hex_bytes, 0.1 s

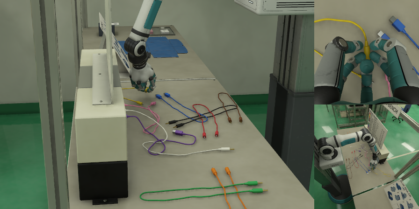R -47 671 1987, 16 88 44, 31 38 -87, 23, tips 0 -25 147, 23 -8 147, 10 8 143, 13 -17 93, -8 -4 141. Base. Camera 716, 0 35 94, 100 0 0

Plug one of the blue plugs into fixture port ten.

7DF82E8427F5812828F28800800800800800800800800800800800800800800800800800800
